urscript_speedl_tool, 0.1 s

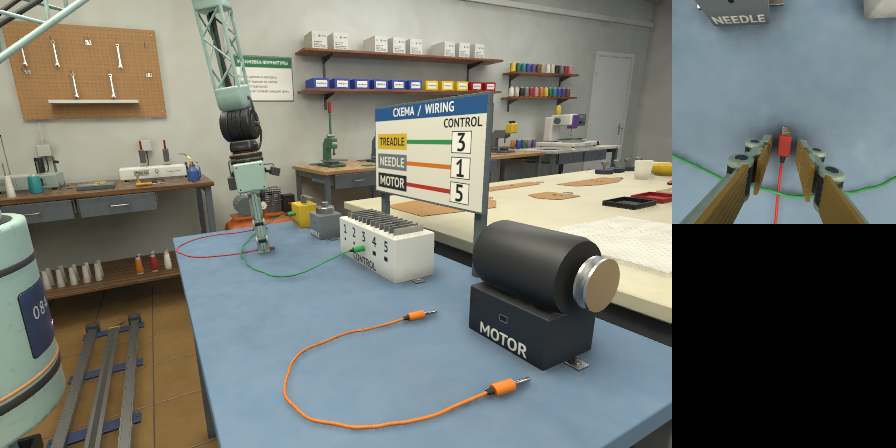R -228 308 1051, 9 100 2, 25 0 -97, 36. Camera 334, -1 24 97, 100 4 0

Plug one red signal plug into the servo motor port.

speedl(in_tool([0.003, 0.001, 0.003, 0.00, 0.00, 0.00]), a=5)
rq_move(202)
